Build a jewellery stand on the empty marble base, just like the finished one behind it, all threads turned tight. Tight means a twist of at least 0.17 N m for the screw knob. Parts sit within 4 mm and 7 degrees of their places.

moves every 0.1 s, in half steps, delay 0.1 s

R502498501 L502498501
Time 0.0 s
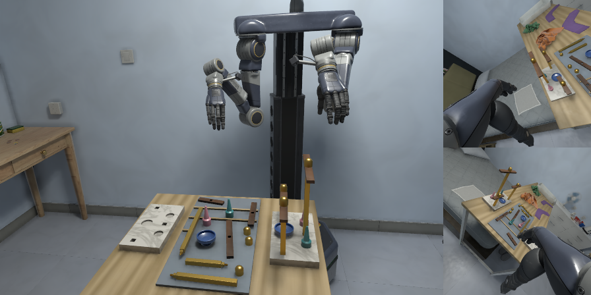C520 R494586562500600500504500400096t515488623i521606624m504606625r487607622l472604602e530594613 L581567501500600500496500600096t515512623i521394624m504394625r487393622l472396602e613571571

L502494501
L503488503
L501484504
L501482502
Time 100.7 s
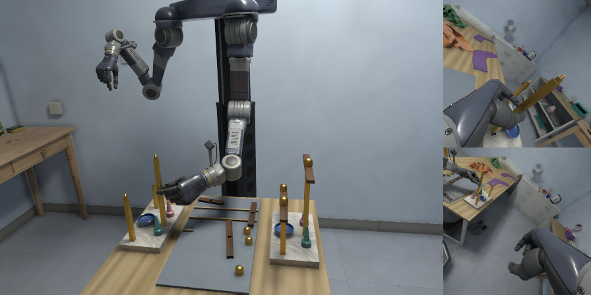C520 R376551605500600500479500402015t515526624i515568625m506543574r490541566l479539559e408563658 L447614472405524521521498598003t517468625i516444626m506455563r490457556l478459551e514575557

hold
L503504503
L503500503502500499500
L504500505504500501500t498485495
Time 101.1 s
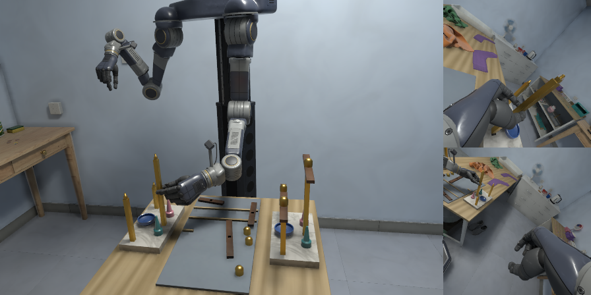C520 R376551605500600500479501402015t515526624i515568625m506543574r490541566l479539559e408563658 L447613472405524521521498598003t516468625i516444626m506455563r490457556l478459551e514575558

L504502505504500501500
hold
hold
hold
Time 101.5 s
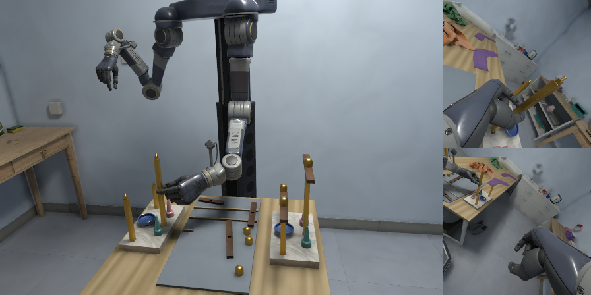C520 R376551605500600500479500402015t515526624i515568625m506543574r490541566l479539559e408563658 L447613473405523521521496598003t515467625i516444626m506455563r490457556l478459551e514575558

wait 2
L502498501502500499500
L502494501
L500494500504502499500
L499496498504502501500
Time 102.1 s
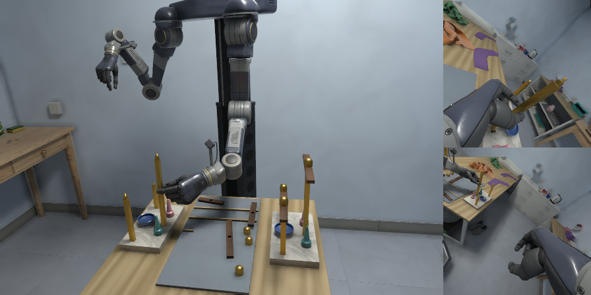C520 R376551605500600500479501402015t515526624i515568625m506543574r490541566l479539559e408563658 L447613473405524522521495598003t514467624i516444626m506455563r490457556l478459551e514575559

L502498499504502501500
L502498501t503486496
L502496499502500499500
hold
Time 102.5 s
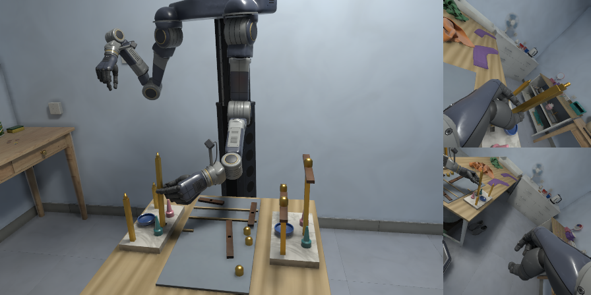C520 R376551605500600500479501402015t515526624i515568625m506543574r490541566l479539559e408563658 L447613473406523524523492597003t513467624i516444626m506455563r490457556l478459551e514575558

hold
hold
hold
hold
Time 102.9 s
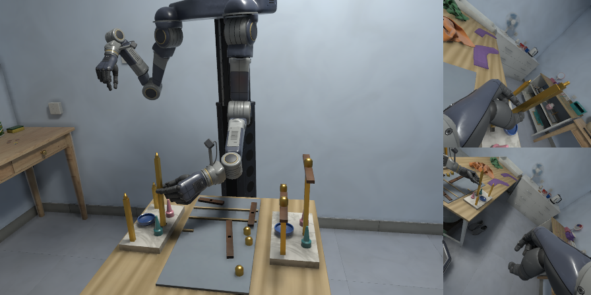C520 R376551605500600500479501402015t515526624i515568625m506543574r490541566l479539559e408563658 L447613472406523524522491597003t514467624i516444626m506455563r490457556l478459551e514575558

L502496501504500501500
L502496501508498500500
L502498501508498498500t503485495
L501498502506498498500
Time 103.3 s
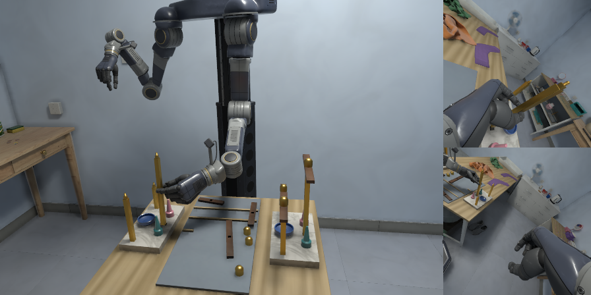C520 R376551605500600500479501402015t515526624i515568625m506543574r490541566l479539559e408563658 L447612473406523524521487597003t514467624i516444626m506455563r490457556l478459551e514575558

L502498501506498498500
hold
hold
hold
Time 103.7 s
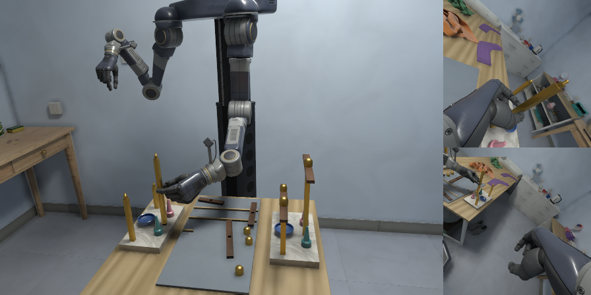C520 R376551605500600500479501402015t515526624i515568625m506543574r490541566l479539559e408563658 L447612473406523524520484597003t514467624i516443626m506455563r490457556l478459551e514575559

L500498500
hold
hold
L502498501
Lt504486496
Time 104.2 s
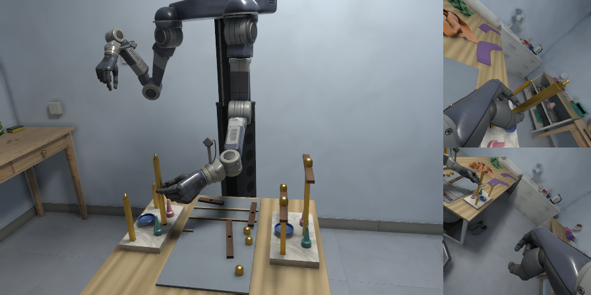C520 R376551605500600500479501402015t515526624i515568625m506543574r490541566l479539559e408563658 L447612473406523524521484597003t514467624i516443626m506455563r490457556l478459551e514575559

hold
L502500501499500502500
hold
L502506501
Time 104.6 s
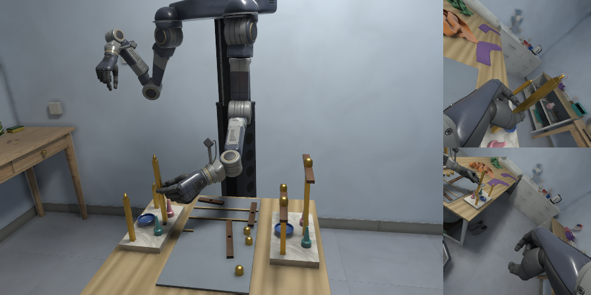C520 R376551605500600500479501402015t515526624i515568625m506543574r490541566l479539559e408563658 L447613473406522524521485597003t516467625i516444626m506455563r490457556l478459551e514575559

L502510501
L502508499
L502508501
Lt500485495i502514495
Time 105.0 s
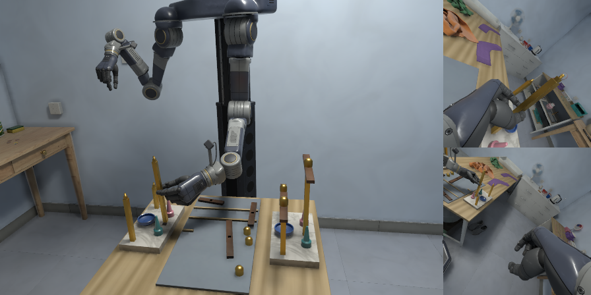C520 R376551605500600500479500402015t515526624i515568625m506543574r490541566l479539559e408563658 L447614472405522524521485597003t517467625i516444626m506455563r490457556l478459551e514575558

L503506503499500498500
hold
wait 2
L503502503
L503498503498500501500
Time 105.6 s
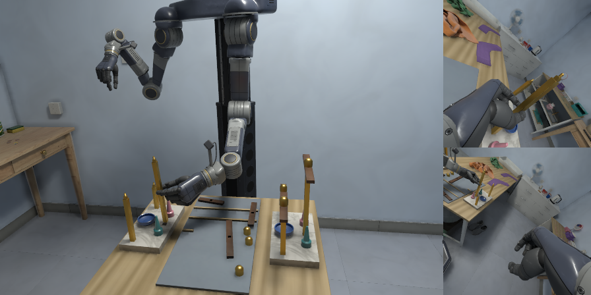C520 R376551605500600500479500402015t515526624i515568625m506543574r490541566l479539559e408563658 L447614472405522523521486597003t517467624i516444626m506455563r490457556l478459551e514575558

L502498501494500502500t499486496
L502498499490500501500
L502498499488502501500
L502498499488502503500
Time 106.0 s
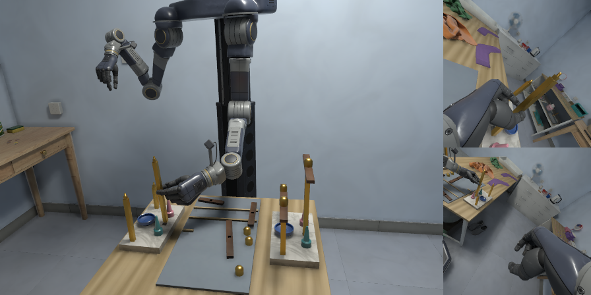C520 R376551605500600500479501402015t515526624i515568625m506543574r490541566l479539559e408563658 L447613472405523522521490597003t516467624i516443626m506455563r490457556l478459551e514575558

L502498499490500503500
L502498501494500502500
hold
hold
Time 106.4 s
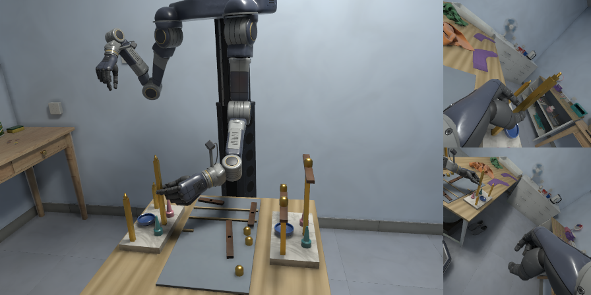C520 R376551605500600500479501402015t515526624i515568625m506543574r490541566l479539559e408563658 L447613472405523522521497598003t516467625i516443626m506455563r490457556l478459551e514575558

hold
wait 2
L502496499
L502492499498500501500
L501492502496500499500
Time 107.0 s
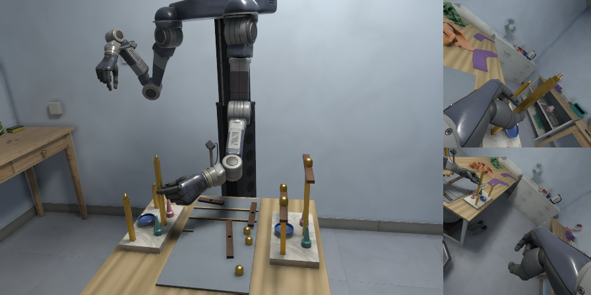C520 R376551605500600500479501402015t515526624i515568625m506543574r490541566l479539559e408563658 L447613472405523522522497598003t515467624i516443626m506455563r490457556l478459551e514575558

L501496504493502498500
L501498502
hold
L502498499498500501500
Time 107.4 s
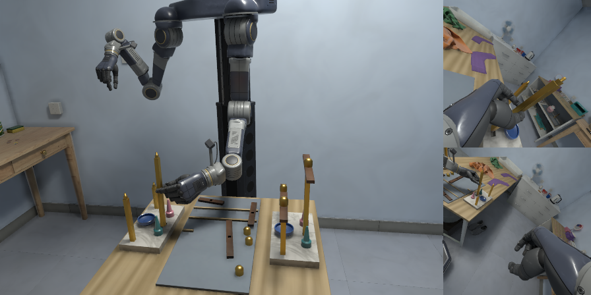C520 R376551605500600500479501402015t515526624i515568625m506543574r490541566l479539559e408563658 L447612472406525522522500597003t515467624i516443626m506455563r490457556l478459551e514575558

L502498501
hold
hold
hold
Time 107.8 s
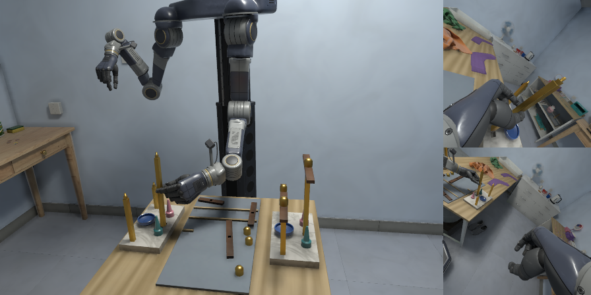C520 R376551605500600500479501402015t515526624i515568625m506543574r490541566l479539559e408563658 L447612472406525521522501597003t515467624i516443626m506455563r490457556l478459551e514575558

L502498501502500499500
L502498499506500498500
L500498500508498500500
L501498502511498501500
